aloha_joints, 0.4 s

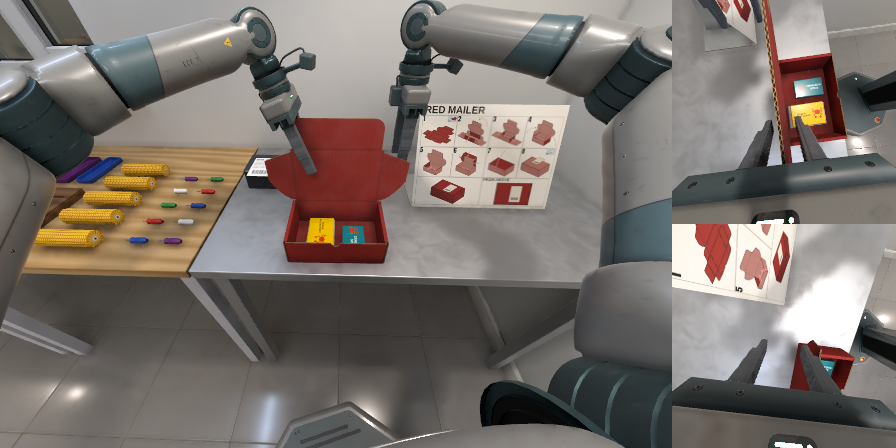R joints 117 45 -105 87 109 -96 -34, 641 -328 187, -3 1 -100, -96 27 3, 62. L joints 105 8 -89 69 -63 85 -44, 647 -95 190, -12 -33 -94, -96 27 3, 40. Torso joints 616. Base. Camera 137 -23 484, 69 -18 -70, -26 -97 0
[1.828, 0.142, -1.548, 1.196, -1.092, 1.476, -0.763, 0.32, 2.037, 0.783, -1.838, 1.512, 1.911, -1.674, -0.594, 0.48, 0.616, 0.000, 0.000, 0.000]

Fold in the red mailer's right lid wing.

[1.821, 0.147, -1.545, 1.203, -1.092, 1.466, -0.761, 0.32, 2.036, 0.784, -1.837, 1.514, 1.911, -1.673, -0.594, 0.48, 0.616, 0.000, 0.000, 0.000]
